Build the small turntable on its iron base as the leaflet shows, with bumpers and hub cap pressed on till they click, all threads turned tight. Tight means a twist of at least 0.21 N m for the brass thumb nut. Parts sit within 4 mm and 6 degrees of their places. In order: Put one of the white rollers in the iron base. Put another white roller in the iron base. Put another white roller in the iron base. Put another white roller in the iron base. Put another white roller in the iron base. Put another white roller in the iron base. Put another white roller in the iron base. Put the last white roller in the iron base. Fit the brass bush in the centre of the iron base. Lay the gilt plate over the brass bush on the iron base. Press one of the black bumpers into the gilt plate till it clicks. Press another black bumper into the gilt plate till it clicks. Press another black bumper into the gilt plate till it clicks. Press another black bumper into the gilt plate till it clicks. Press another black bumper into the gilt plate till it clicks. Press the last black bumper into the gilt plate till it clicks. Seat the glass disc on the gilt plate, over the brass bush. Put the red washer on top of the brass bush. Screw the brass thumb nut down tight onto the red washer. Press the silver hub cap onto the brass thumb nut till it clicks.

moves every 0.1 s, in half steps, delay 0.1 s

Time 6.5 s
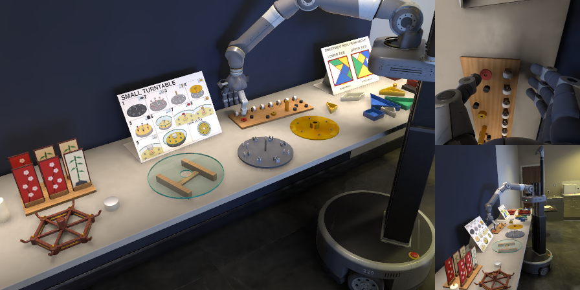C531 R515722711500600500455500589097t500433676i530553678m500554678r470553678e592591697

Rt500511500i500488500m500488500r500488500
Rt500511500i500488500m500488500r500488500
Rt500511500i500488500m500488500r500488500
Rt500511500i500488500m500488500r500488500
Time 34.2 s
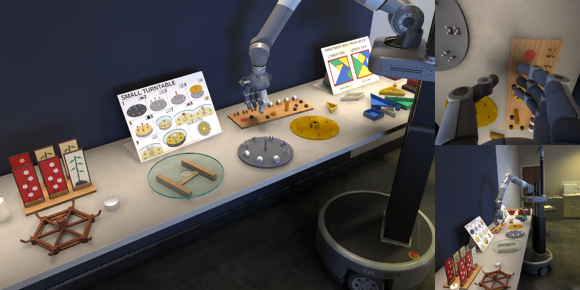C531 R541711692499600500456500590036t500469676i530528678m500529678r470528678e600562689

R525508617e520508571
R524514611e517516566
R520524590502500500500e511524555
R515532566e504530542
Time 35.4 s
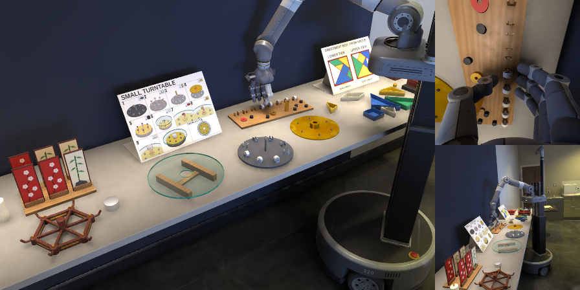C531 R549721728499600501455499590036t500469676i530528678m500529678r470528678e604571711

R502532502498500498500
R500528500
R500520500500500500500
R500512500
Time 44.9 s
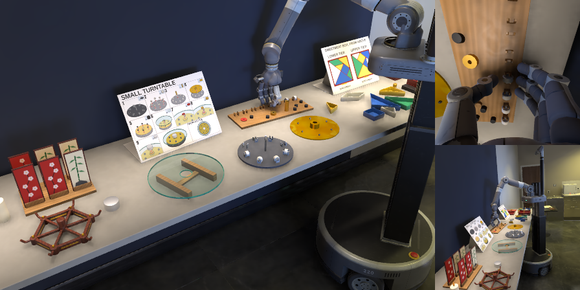C531 R560727733500600500455500589036t500469676i530528678m500528679r470529678e607572717

hold
hold
hold
hold
hold
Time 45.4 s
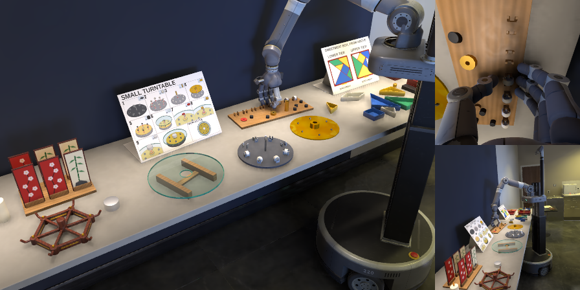C531 R560729733500600500455500589036t500469676i530528678m500528679r470529678e606574717

R500500502
hold
R500500502
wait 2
Rt500503500i500495500m500495499r500496500
Rt500511500i500490500m500494499r500489500
Ri500495500m500494500
Rt500504500i500494500m500495500r500495500
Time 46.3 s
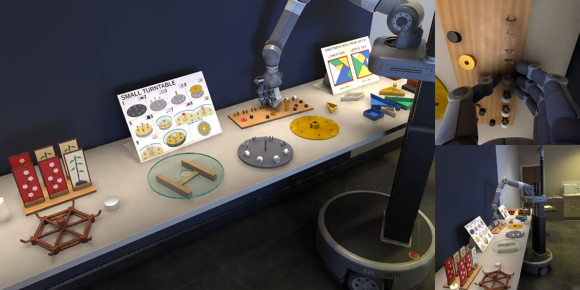C531 R560729734500600500455500589029t500472676i530524678m500525678r470525678e607574718

Rt500504500m500496500r500497500
Rt500501500i500499500m500499500r500499500
Rt500505498i500499499m500498499r500498499
Rt500508497i500497499m500496499r500496499
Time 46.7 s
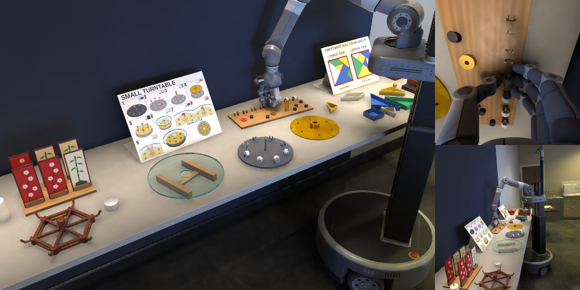C531 R560729733500600500455500589021t500477676i530519678m500522678r470518678e607574718

R500496500t500510496i500496498m500495498
R500476500t500509497r500496499
R497452495500502500500m500494498
R488434468500508500500m500492498
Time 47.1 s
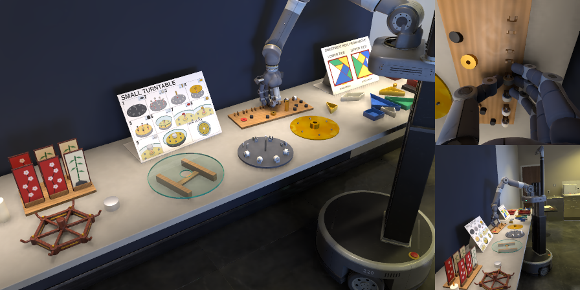C531 R560727733500600500455500589019t500480675i530516677m500523678r470515677e607572717

R477430437500514500500t500505498i500499500m500491497
R468446409500520498500m500490497
R463470395500524498500t500505499
R458486390500526498500
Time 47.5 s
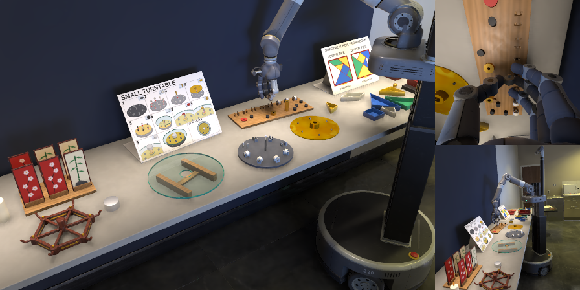C531 R555713721500600500465500594019t500481674i530515676m500524678r470513677e607561707

R457494388500526500500e473500424
R457498388500526500500e475506425
R459500388500526500500e476510421
R459500388500524500500e480512418
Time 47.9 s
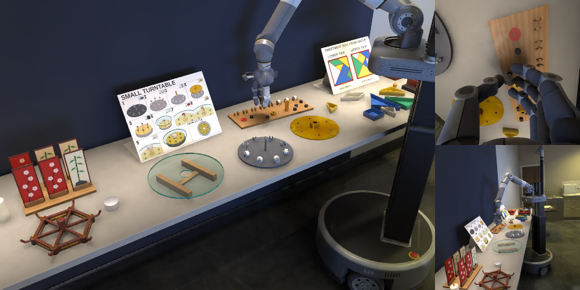C531 R546711697500600500484500599019t500481675i530515676m500523678r470513677e601560689

R459500388500524500500e482514420
R459500388500526500500e484518422
R460500390500526502500
R462504389500526502500
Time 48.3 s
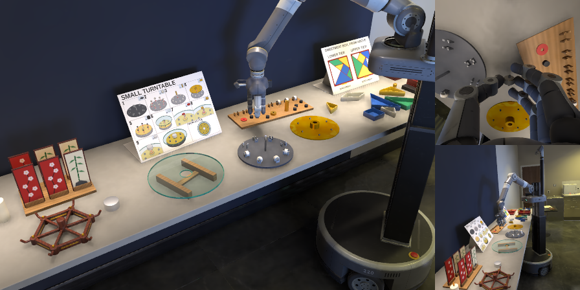C531 R537711672501600500504500600019t500481675i530515676m500523678r470513677e597564671

R460504390500526502500
R461510396500524500500
R465514403500522500500
R472524422498518502500
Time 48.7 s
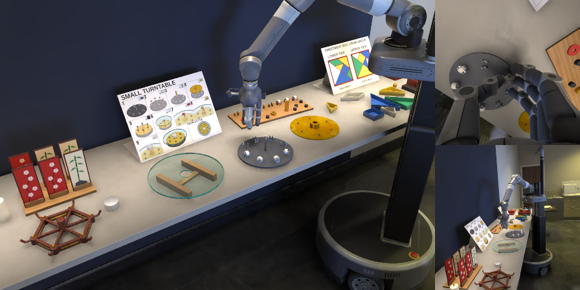C531 R528712648501600500524499597019t500481675i530515676m500523678r470513677e595571654

R479532445498512502500
R490536471
R496532489500502502500
R500518498
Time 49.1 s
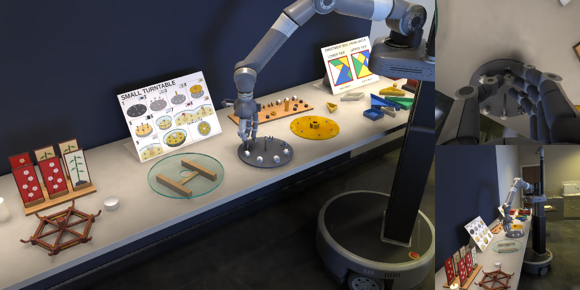C531 R523719635501600500533500594019t500481675i530515676m500523678r470513677e593581646

R500504500
hold
hold
R500512502498502500500
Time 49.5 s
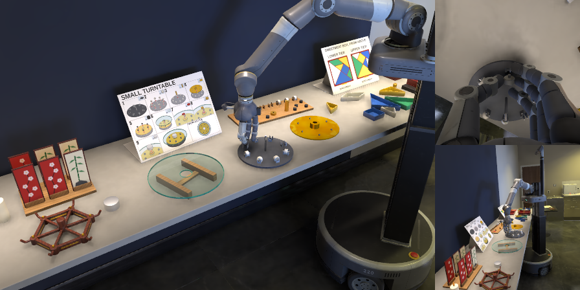C531 R523721634500600500534500594019t500481675i530515676m500523678r470513677e593583645

R500524500
R498528502
R498522500500500500500
R500516500
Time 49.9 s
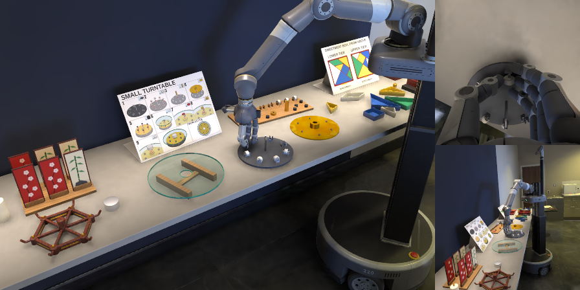C531 R523725635500600500534500594019t500481675i530515676m500523678r470513677e592586645

R500510500
R500508502
hold
R502500502
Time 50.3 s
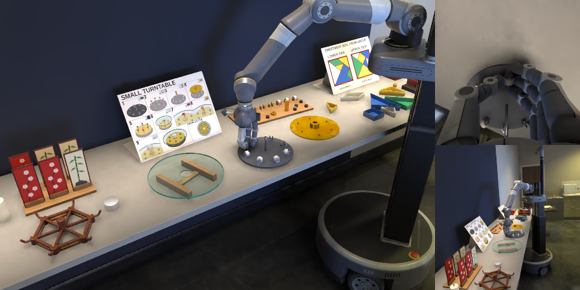C531 R523728634500600500534500594019t500481675i530515676m500523678r470513677e591588645

hold
Rt500504498m500493498
Rt500502499m500498499
Rt500499500i500501500m500501500r500501500
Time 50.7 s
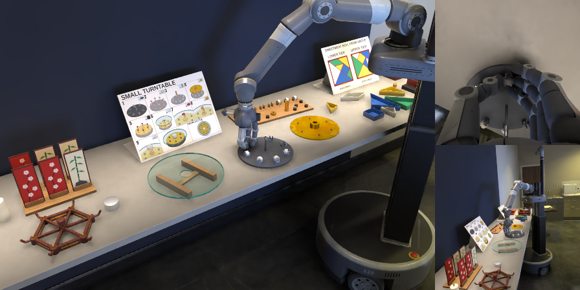C531 R523728634500600500534500594019t500480675i530515676m500523678r470513677e591588645

Rt500498500i500503500m500503500r500503500
R500494502t500497500i500504500m500504500r500504500
R500472502t500496500i500505500m500505500r500505500
R503448505t500494500i500507501m500503500r500508501e508456511
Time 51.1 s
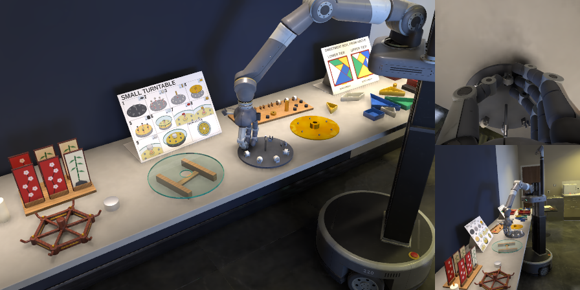C531 R523727635500600500535500594025t500477676i530517676m500526678r470516676e591588645

R515432534500492500500i500506501m500499500r500508501
R530432569500484498500t500497500i500505501r500506501
R544450597500480498500i500503501
R551474612500476498500i500502501r500502501
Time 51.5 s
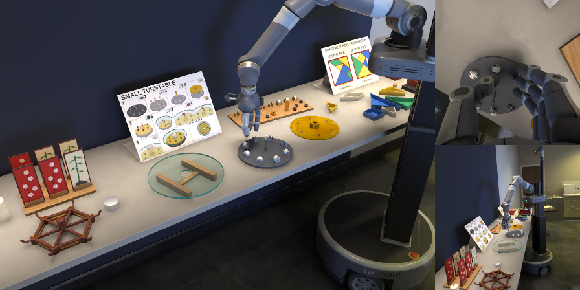C531 R527713645500600499527501596031t500472676i530524677m500526678r470524677e594574651

R553490616500474498500
R553498616500474498500
R553500616500474500500
R554500618502474500500e517476586
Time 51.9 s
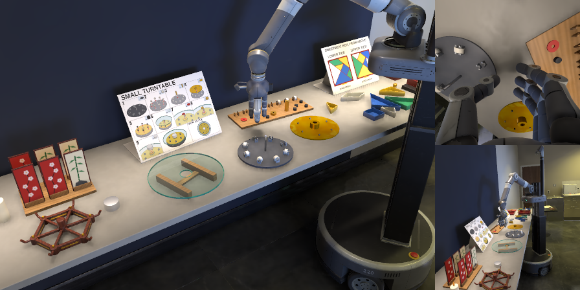C531 R539711670500600499507501600030t500472676i530525678m500526678r470526678e597563668

R553500616502476498500
R553500616500476498500
R553498616500474500500
R553500616500474500500
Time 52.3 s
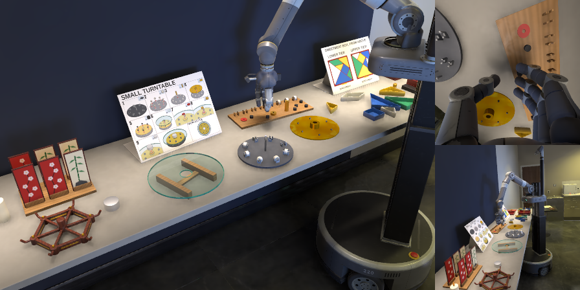C531 R551711696500600500488500599030t500472676i530525678m500526678r470526678e602558687

R553502616500476500500
R552502616500476500500
R550506610500476498500
R549514602500478498500
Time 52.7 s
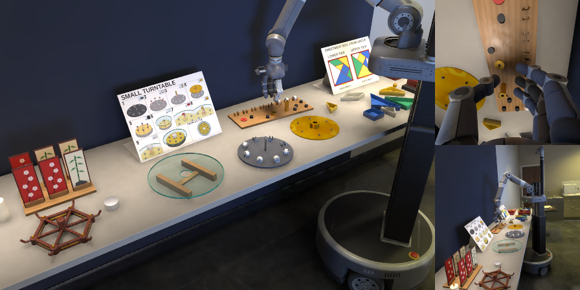C531 R563712721500600500469500595030t500472676i530525678m500526678r470526678e610557705

R539526586500482500500
R529534566500486500500
R517536535502492500500
R507534513
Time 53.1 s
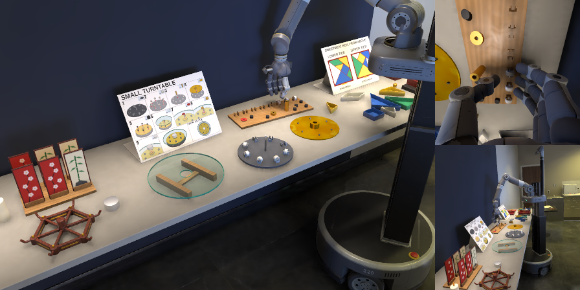C531 R571718738501600499457501590030t500472676i530525678m500526678r470526678e615561720

R500520502
R500506500500500500500
hold
hold
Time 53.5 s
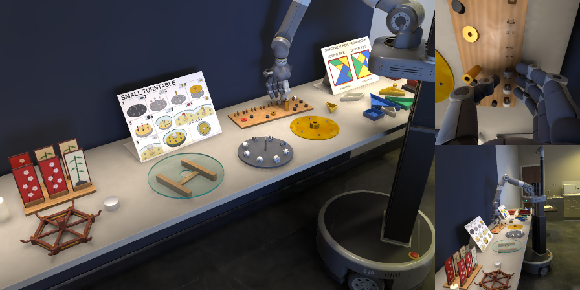C531 R572721739500600500456501590030t500472676i530525678m500526678r470526678e614565721

R498512498498498498500m500499500r500499500
R496524501496498499500t500503499i500498499m500498499r500498499e500526522
R498528502496500499500t500501500i500499500m500499500r500499500
R498524502t500504499i500498499m500498499r500498499
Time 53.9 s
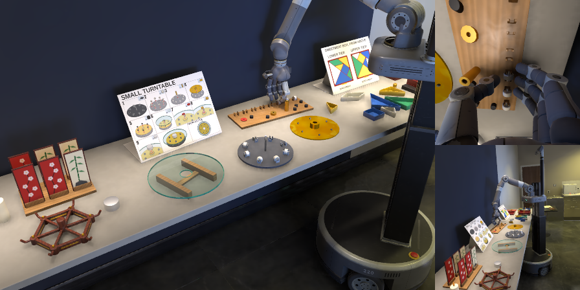C531 R571725739501600498455503589028t500473675i530525678m500525678r470525678e614568724

R500516498t500506498i500497499m500497499r500497499
R500510498t500509497i500496499m500495499r500495499
Rt500498501i500501501m500500501r500501501
Rr500502501
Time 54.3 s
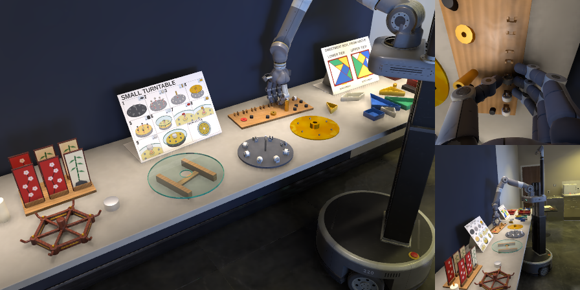C531 R571728739501600497455503589020t500479674i530522677m500522677r470521677e613571725

Rt500494502m500502501
Rt500497501
hold
R500500500t500504500i500496500m500495500r500496500
Rt500505500i500495500r500495500
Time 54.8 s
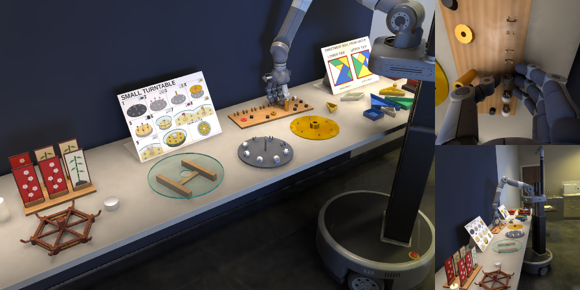C531 R571728739501600497455503589027t500474676i530524678m500524678r470524678e613571725

Rt500505500i500495500m500494500r500495500
Rt500501500i500499500m500499500r500500499
Rt500503499i500500499m500497499r500500499
Rt500506497i500498499m500495498r500498499
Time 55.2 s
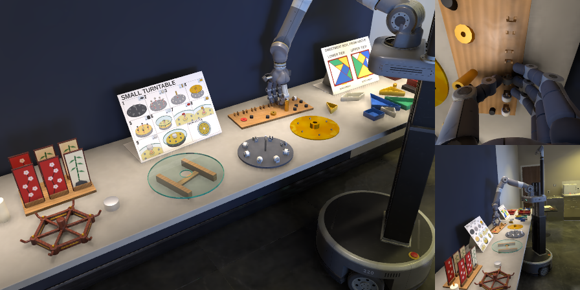C531 R571728739501600497455503589021t500477676i530519678m500521679r470519677e613571725

R500496500t500509496i500497498m500494497r500496499
R500474498t500508497i500497499
R500448490i500497500m500492498
R498430458m500491498
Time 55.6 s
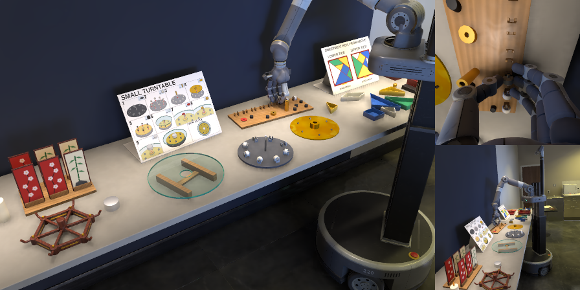C531 R571724739501600497455503589019t500480674i530517676m500522678r470516677e614569725

R496430419i500499500r500499500
R493450391m500490497
R492472377502500500500i500499500r500499500
R493488373502502500500
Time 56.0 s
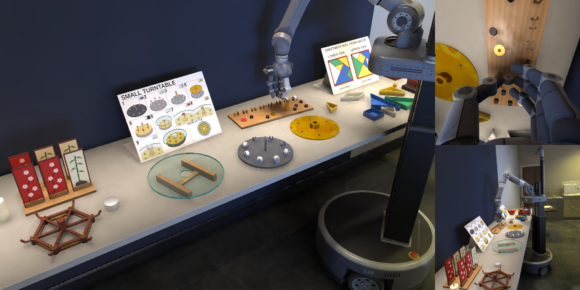C531 R570712720501600498455503589019t500480674i530515677m500522679r470515676e614556713

R493496371
R493500371
R493500373e479494414
R493500373500500500500e483496414
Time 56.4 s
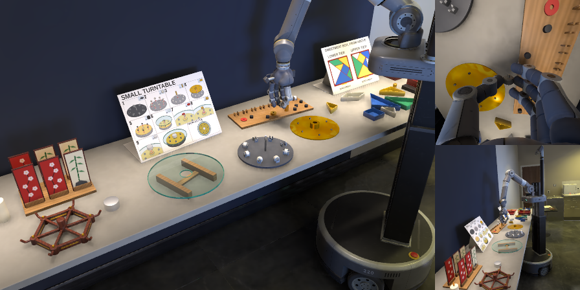C531 R568711691501600499456502590019t500480674i530515677m500522679r470515676e608551693

R495500371e486498409
R495502371500502500500e489502404
R493504373502502502500e494506405
R494508377
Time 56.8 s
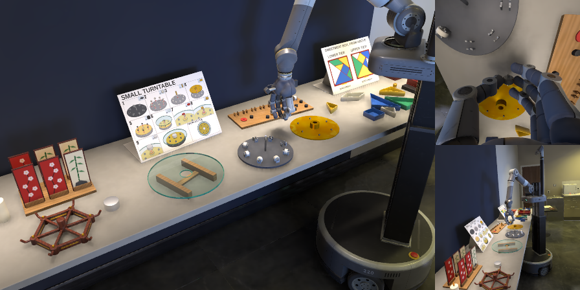C531 R567711663501600499457501590019t500480674i530515677m500522679r470515676e605551673

R493512383
R496522405t500505499m500489496
R496532429
R498536460
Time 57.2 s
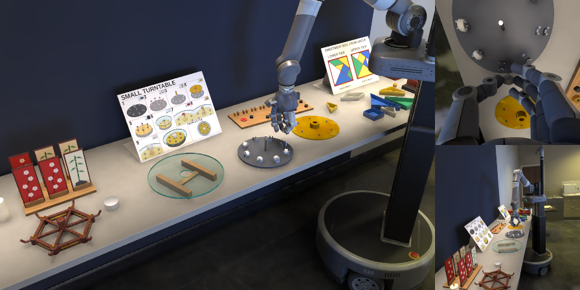C531 R565715640501600500457500590019t500479675i530515677m500522679r470515676e604555654

R499534484
R500522498
Rt500507498m500490497r500499500
hold
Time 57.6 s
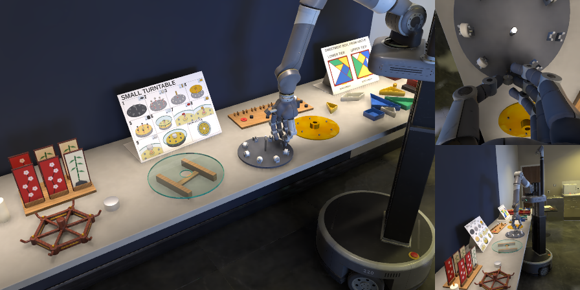C531 R565721636500600500457500590018t500479675i530515677m500521678r470515676e601561649

hold
R500510502500502502500
R498522502
R500526500
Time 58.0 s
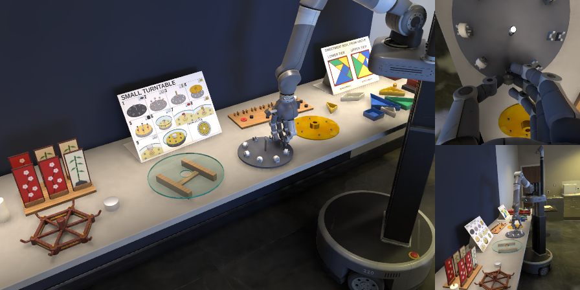C531 R565723636500600500458500591018t500479675i530515677m500521678r470514676e601561649

R498522500
R500516500
R500510500500502500500
hold
